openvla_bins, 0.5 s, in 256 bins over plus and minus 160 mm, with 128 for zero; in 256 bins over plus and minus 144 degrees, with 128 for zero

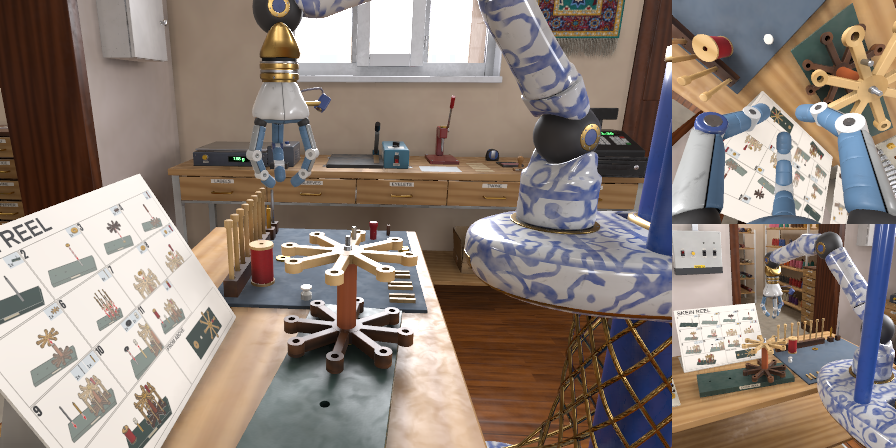R -88 -77 761, -1 95 30, 23 29 -93, 32, tips 0 -26 146, 20 11 146, -20 11 146. Base. Camera 405, 0 -96 -28

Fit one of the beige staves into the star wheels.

83 137 173 128 145 133 64 128 128 128 128 128 128 128 128 128 128 128 128
